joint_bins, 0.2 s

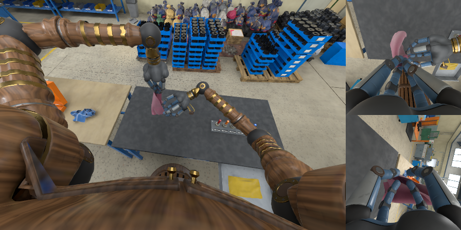R joints 38 44 -83 95 106 -76 -30, 508 121 1082, -47 78 -42, 44 62 65, 32, tips 0 -26 179, 26 0 179, 0 26 179, -26 0 179. L joints 49 98 -91 124 96 -85 -146, 555 163 1238, 0 0 -100, 75 -66 0, 0, tips 0 6 182, 13 1 184, 0 -11 184, -12 -4 181. Torso joints 514. Base. Camera 104 11 1742, 50 7 -86, 15 -99 0

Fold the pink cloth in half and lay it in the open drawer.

138 125 120 139 120 142 146 43 128 128 128 128 128 128 128 128 128 128 128 128 128 128 128 128 128 128 128 0 128 128 128 128 128 128 128 128 128 128 128 128 128 128 128 128
